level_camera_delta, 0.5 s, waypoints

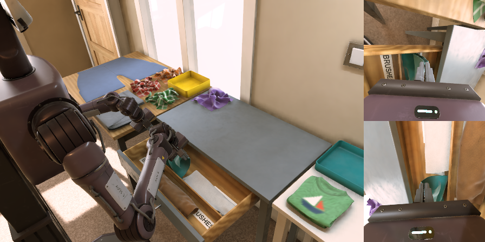R -66 797 822, 36 89 27, -70 45 -55, 2. L -223 797 1023, 35 89 27, 70 -45 55, 3. Base. Camera 1613, -6 59 80, 100 10 0

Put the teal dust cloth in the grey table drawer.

R539542531514499483502 L538541530515500482501 B500500500
